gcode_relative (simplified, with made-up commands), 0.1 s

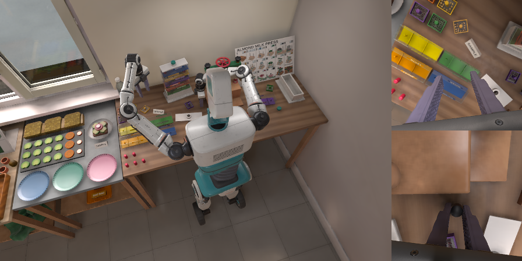R 524 -77 27, 0 0 -100, -97 26 0, 22. L 539 293 308, 0 0 -100, 56 -83 0, 53. Base. Camera -533 294 1391, 52 -15 -84, -36 -93 -5

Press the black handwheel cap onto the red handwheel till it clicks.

T1 G91 G1 X0.1 Y0.2 Z19.6 A0.0 B0.0 C0.0 S1.1
